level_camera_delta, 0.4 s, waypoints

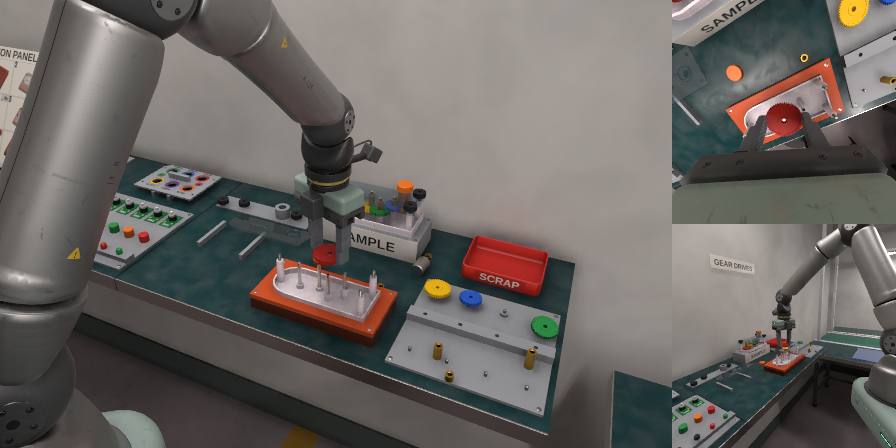R -9 494 705, 1 100 0, 69 -1 -72, 50. Base. Camera 601, 0 54 84, 100 0 0

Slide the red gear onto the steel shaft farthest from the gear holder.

R450508507500519501490 B500500500
